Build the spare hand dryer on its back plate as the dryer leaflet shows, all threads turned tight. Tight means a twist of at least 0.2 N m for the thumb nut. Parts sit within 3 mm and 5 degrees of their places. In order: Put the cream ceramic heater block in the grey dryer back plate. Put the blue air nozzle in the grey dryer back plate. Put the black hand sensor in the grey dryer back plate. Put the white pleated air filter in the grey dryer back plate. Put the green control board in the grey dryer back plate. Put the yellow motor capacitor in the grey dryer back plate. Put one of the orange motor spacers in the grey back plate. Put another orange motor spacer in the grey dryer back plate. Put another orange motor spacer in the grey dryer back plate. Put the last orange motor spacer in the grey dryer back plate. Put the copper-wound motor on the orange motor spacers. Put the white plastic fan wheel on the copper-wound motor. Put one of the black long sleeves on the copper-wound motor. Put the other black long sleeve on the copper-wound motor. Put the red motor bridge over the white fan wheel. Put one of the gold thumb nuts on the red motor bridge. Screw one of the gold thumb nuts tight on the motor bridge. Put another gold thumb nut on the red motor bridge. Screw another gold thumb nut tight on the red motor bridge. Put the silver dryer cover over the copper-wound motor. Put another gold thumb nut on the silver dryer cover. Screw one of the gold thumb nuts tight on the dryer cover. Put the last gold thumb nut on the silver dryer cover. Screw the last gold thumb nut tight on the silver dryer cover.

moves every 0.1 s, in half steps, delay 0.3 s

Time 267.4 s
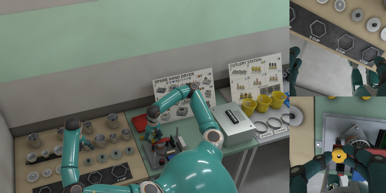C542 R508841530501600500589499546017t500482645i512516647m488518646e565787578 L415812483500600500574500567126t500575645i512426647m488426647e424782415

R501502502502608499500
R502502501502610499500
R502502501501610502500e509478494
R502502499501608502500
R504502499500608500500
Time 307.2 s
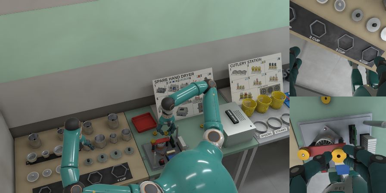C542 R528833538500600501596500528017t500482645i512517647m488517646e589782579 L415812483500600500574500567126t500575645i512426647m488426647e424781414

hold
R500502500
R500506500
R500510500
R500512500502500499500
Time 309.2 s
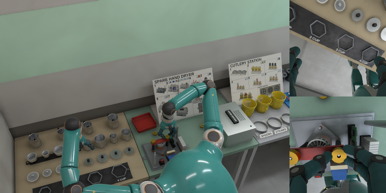C542 R529840537501600502597498526017t500482645i512517647m488517646e588784580 L415812483500600500574500567126t500575645i512426647m488426647e424781414

R501502502501608502500e503488495
R501502502501606502500
R501502502501606504500
R500502500501606504500e505486495
R500502500501608504500t500510496i500490496m500492497
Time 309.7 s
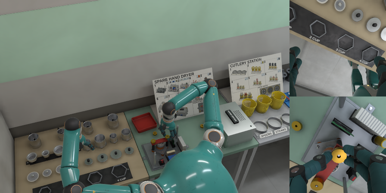C542 R530841538501600502574500433017t500483645i512517647m488517646e590781579 L415812483500600500574500567126t500575645i512426647m488426647e424781414

R500502500501606504500
R500502500501606504500e502486493
R500502500501606502500
R500500500501606502500
R500502500501606504500e502486493
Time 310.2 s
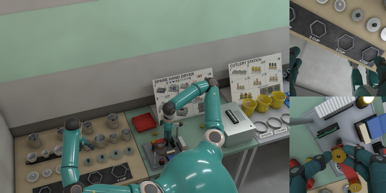C542 R530841537501600502483502401017t500482645i512516646m488516646e591778578 L415812483500600500574500567126t500575645i512426647m488426647e424781414

R500502500503608503500
R500500500503606503500
R500502500501606504500e502486491
R499502498501606504500
R499500498501606502500i500492498m500493499
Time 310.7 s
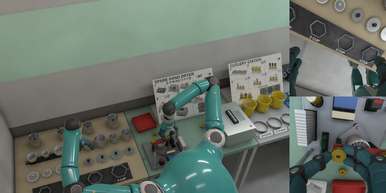C542 R530841537502600503407503462017t500482645i512516646m488516646e591774576 L415812483500600500574500567126t500575645i512426647m488426647e424781414

R499502498501606502500
R499502498501606504500e502486493
R498502499501606504500
R498502499501606504500
R498502499501608504500e502484491
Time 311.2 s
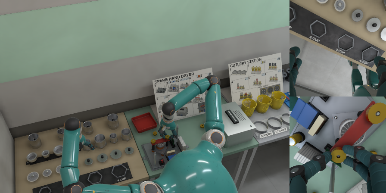C542 R530841537502600502419501558017t500482645i512516646m488517647e591771575 L415812483500600500574500567126t500575645i512426647m488426647e424781414

R498502501501606504500
R498502501501606504500
R498502501501606504500e499486490
R498502501501598502500i500491497m500492497
R498502501501562502500
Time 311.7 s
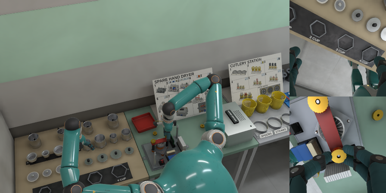C542 R530841537501600501506498600017t500482645i512517646m488517647e592767572 L415812483500600500574500567126t500575645i512426647m488426647e424781414

hold
hold
hold
R500500500500500500500
hold
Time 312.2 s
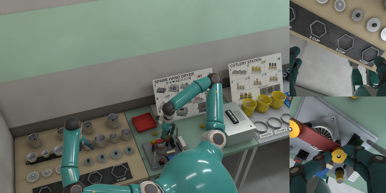C542 R530841537501600502560498580017t500482645i512517646m488517647e592764571 L415812483500600500574500567126t500575645i512426647m488426647e424781414

hold
hold
R500500500
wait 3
R500502500500496500500t500507498i500494498m500494498
R498502499499484498500t500502499i500498499m500498499
R499502498499448498500t500499500i500501500m500501500
R500502500499410498500t500498500i500502500m500502500
R500502500499394498500t500496500i500503500m500503500e500512506
R502500499499390498500i500502500
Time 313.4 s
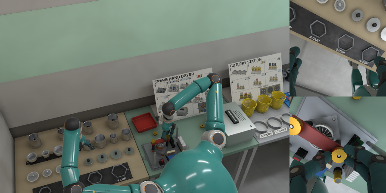C542 R530841537501600502551498586019t500482645i512518647m488518647e592764571 L415812483500600500574500567126t500575645i512426647m488426647e424781414

R502498499499390498500t500499500
R502500501499390496500i500501500m500502500e500512506
R501500502499390496500m500501500
R501500502499390498500t500499500i500501500
R501500502499390498500e502512506
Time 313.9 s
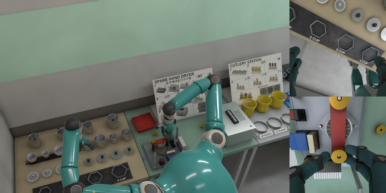C542 R530841537501600502454499589025t500478645i512521647m488521647e592769573 L415812483500600500574500567126t500575645i512426647m488426647e424781414

R501500502499392498500
R501500502499392498500
R501500502499390498500e499512504
R501500502499390496500
R499500502499390498500
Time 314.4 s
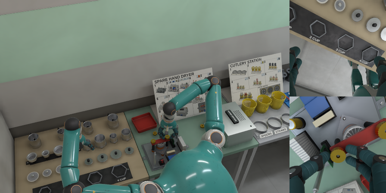C542 R530841537500600502400500506027t500477645i512522647m488522647e593772575 L415812483500600500574500567126t500575645i512426647m488426647e424781414

R498500501499392498500e499508504
R498500501499392498500
R498500501499390498500
R498500501499390498500
R498500501499390498500e497510505
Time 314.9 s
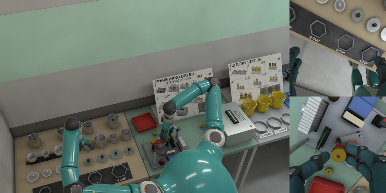C542 R530841538500600501445501417027t500477645i512522647m488522647e593775577 L415812483500600500574500567126t500575645i512426647m488426647e424781414

R498500501499390498500
R499500498499392498500
R499500498500390500500e495512503
R498500499500390500500
R499500498499390498500e495508503
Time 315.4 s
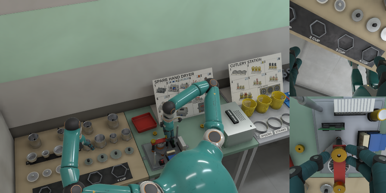C542 R529841538501600500545500410027t500477645i512522647m488522647e591779578 L415812483500600500574500567126t500575645i512426647m488426647e424781414

R499500498499390498500
R499500498500390500500
R500502500500390500500e495514503
R502500499499400498500
R499500498500438500500
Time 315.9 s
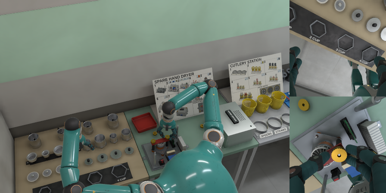C542 R529841537501600500599499483027t500477645i512522647m488522647e590782580 L415812483500600500574500567126t500575645i512426647m488426647e424781414

R499500498500478500500
R500500500500496500500
hold
hold
R500500500500506500500t500503501i500495500m500495500
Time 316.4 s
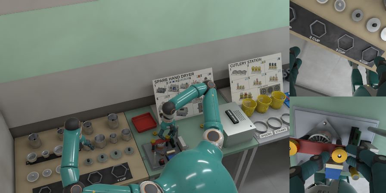C542 R529841537501600500586499551027t500477645i512522647m488522647e589785581 L415812483500600500574500567126t500575645i512426647m488426647e424781414

R500500500500510500500t500504501
R500500500500510500500t500504500i500494500m500495500
R500500500500516500500t500506500i500499500m500500499
R500500500500552500500t500506500
R498500501500590500500t500503499i500496499m500495499e505482495
R501500502500606500500t500506497i500492497m500491498
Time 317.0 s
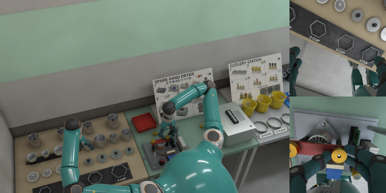C542 R529841537501600500588499547022t500480646i512519647m488519647e589785581 L415812483500600500574500567126t500575645i512426647m488426647e424781414

R501500502501608502500t500510495i500488496m500487497
R501500502501608502500t500511495
R501500502500610500500m500490497e505486495
R501500502500610500500
R501500502501608502500m500491497
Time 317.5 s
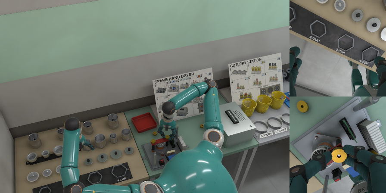C542 R529841537501600500595499470018t500482646i512517647m488518647e590782580 L415812483500600500574500567126t500575645i512426647m488426647e424781414

R500500500501608502500e507484494
R502500499500610500500
R502498499500610500500
R502500499500610500500e504486493
R502500499501608502500
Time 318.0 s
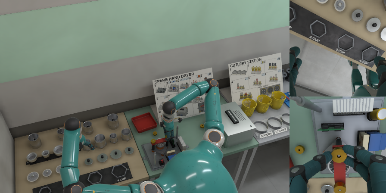C542 R530841538500600500523500403017t500482645i512517647m488517647e592779578 L415812483500600500574500567126t500575645i512426647m488426647e424781414

R502498499502608501500
R501500498500610500500
R499500498500610500500e500484494
R499498498500608500500
R501498498501608502500
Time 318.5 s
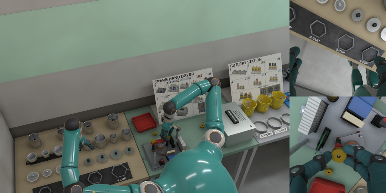C542 R530841538500600500436500424017t500482645i512517647m488517647e593776577 L415812483500600500574500567126t500575645i512426647m488426647e424782414

R499500498501610502500e502484493
R499500498500610500500
R499498498500608500500
R499498498501610502500
R499500498501610502500e501482489
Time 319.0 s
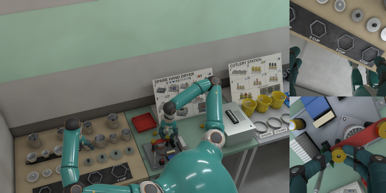C542 R530841537500600500404500527017t500482645i512516647m488517647e593772575 L415812483500600500574500567126t500575645i512426647m488426647e424781414

R498500499501610502500
R498498499500610500500
R498498499500608500500
R498500499501608502500e499482490
R498498499501600502500
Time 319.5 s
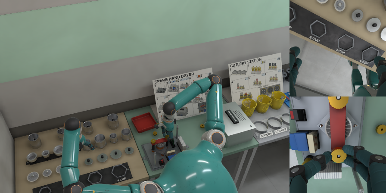C542 R530841537500600500475500597017t500482645i512516647m488517647e593768573 L415812483500600500574500567126t500575645i512426647m488426647e424781414

R498498499500564500500
hold
hold
hold
R499498498500494500500t500506498i500495498m500495498
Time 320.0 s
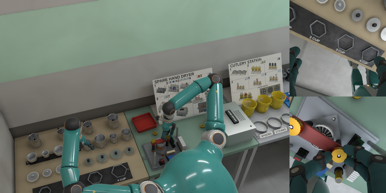C542 R530841537501600500559500581017t500482645i512517647m488517647e593765571 L415812483500600500574500567126t500575645i512426647m488426647e424781414

R499498498500484500500t500499500i500499500m500499500
R500498500500448500500t500498500i500501500m500501500
R502500499500408500500t500497500i500502500m500503500e504512507
R502500499498392501500t500497500i500503500m500504500
R502500499498390499500
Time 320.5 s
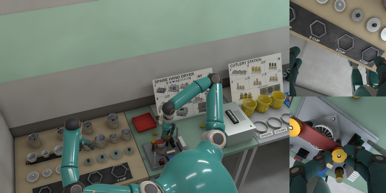C542 R530841537501600500556499583019t500482645i512518647m488518647e593765571 L415812483500600500574500567126t500575645i512426647m488426647e424781414

R502500499499390498500i500502500e500510506
R501500502500390500500t500499500
R502500501500392500500i500501499
R502500501499392498500t500499500e502512508
R501500502499390498500
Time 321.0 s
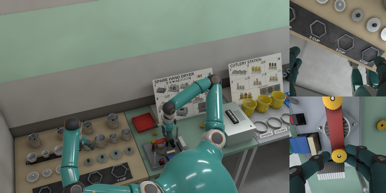C542 R530841537501600500464501593026t500478645i512521647m488522647e593769573 L415812483500600500574500567126t500575645i512426647m488426647e424781414

R499500502499390498500
R501500502498390501500e501512504
R501500502498390501500
R501500502500390500500
R498500501499390498500e493510506
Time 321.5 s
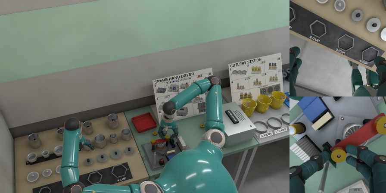C542 R530841537501600500401501517028t500477645i512522646m488522647e593773576 L415812483500600500574500567126t500575645i512426647m488426647e424781414

R498500501499390498500
R498500501500392500500
R498500501500392500500e497510505
R498500501500390500500
R498500501500388500500
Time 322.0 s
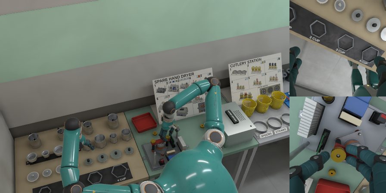C542 R530840537501600499437500423028t500477645i512522646m488522647e592776577 L415812483500600500574500567126t500575645i512426647m488426647e424781414

R498500501499390498500e495508503
R498500501499390498500
R499500498500390500500
R499500498500390500500
R499500498500390500500e495510503
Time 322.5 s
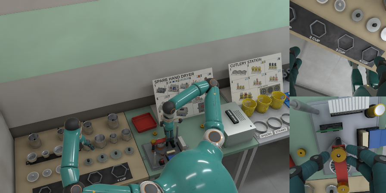C542 R530841538501600500534499406028t500477645i512522646m488522647e591779578 L415812483500600500574500567126t500575645i512426647m488426647e424781414

R498500499500392500500
R499500498500392500500
R501500498500390500500e497512503
R501500498500398500500
R500500500500438500500
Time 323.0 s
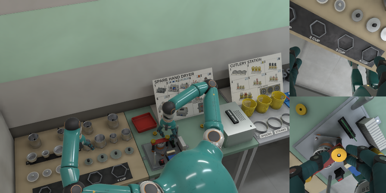C542 R529840537500600500599500483028t500477645i512522646m488522647e590783580 L415812483500600500574500567126t500575645i512426647m488426647e424781414

R500500500500478500500
hold
hold
R500500500500504500500t500504500i500496500m500494499
R500500500500510500500t500505500
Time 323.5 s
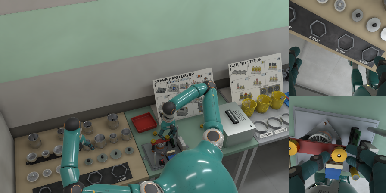C542 R529840537500600500586500550028t500477645i512522646m488522647e589786581 L415812483500600500574500567126t500575645i512426647m488426647e424781414

R500500500500512500500t500505500i500496500m500494499
R500500500500518500500t500505500i500495500m500499500
R498500501500552500500t500502500i500499500m500498500
R499500502500588500500t500506498i500496499m500495499e505486497
R501500502500604500500t500508496i500494497m500492497
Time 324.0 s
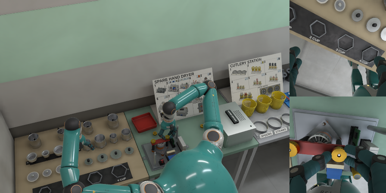C542 R529840537500600500589500546021t500481645i512519646m488519647e589785581 L415812483500600500574500567126t500575645i512426647m488426647e424781414

R501500502500610500500i500494498
R501500502499610502500t500508496i500494498m500492497e508482492
R501500502501610502500t500509497
R501500502500610500500t500510496i500493497m500492497
R501500502498608501500t500511496
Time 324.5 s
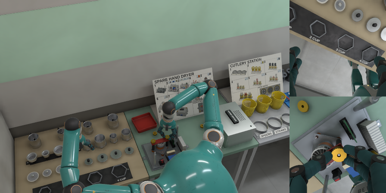C542 R529841537501600500595499470018t500482645i512518646m488518646e590783580 L415812483500600500574500567126t500575645i512426647m488426647e424781414

R502498501501608502500i500493498e509486494
R502498499501608502500
R502500499500610500500
R502500499498610501500e507486494
R502500499501608502500
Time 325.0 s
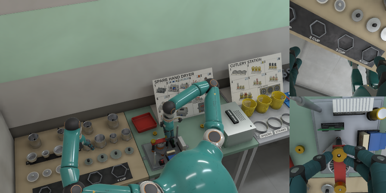C542 R530841538500600500523500403018t500483645i512518646m488517646e592779578 L415812483500600500574500567126t500575645i512426647m488426647e424781414

R501500498501608502500
R501498498500610500500e503486495
R501500498498610501500
R499500498499610502500
R499500498501610502500e500484492
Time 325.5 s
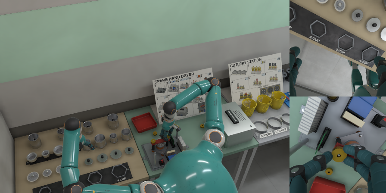C542 R530841538500600500435500424018t500483645i512518646m488517646e593776577 L415812483500600500574500567126t500575645i512426647m488426647e424781414

R499500496500608500500
R499498496500608500500
R498500499499610502500e500486492
R498500499501610502500
R498498499501608502500
